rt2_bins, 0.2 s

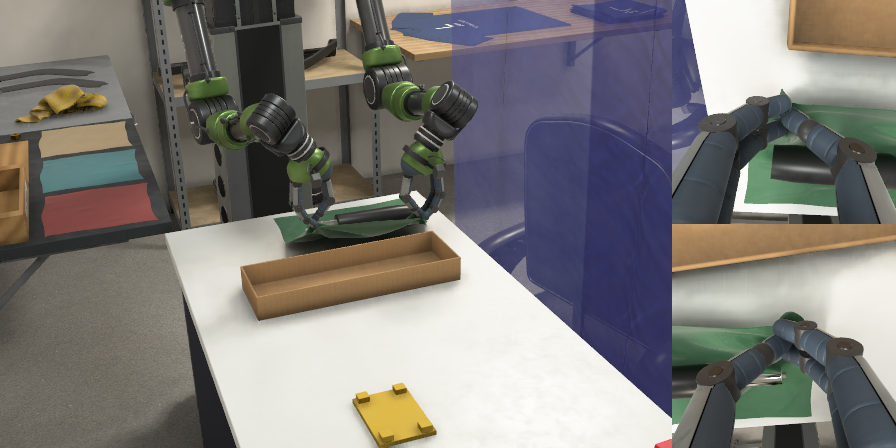R 551 -127 879, 0 0 -100, -14 -99 0, 0, tips 0 -3 144, 12 0 146, -12 3 147. L 590 110 859, 1 0 -100, -14 -99 0, 0, tips 0 6 145, 12 -3 147, -12 -3 146. Base. Camera 2054 -730 1604, -83 36 -42, 42 91 -5

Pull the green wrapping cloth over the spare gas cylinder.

0 128 128 128 128 128 128 255 128 128 128 128 128 128 128 128 128 124 130 134 128 128 128 254 128 128 128 128 128 128 128 128 128 128 128 128
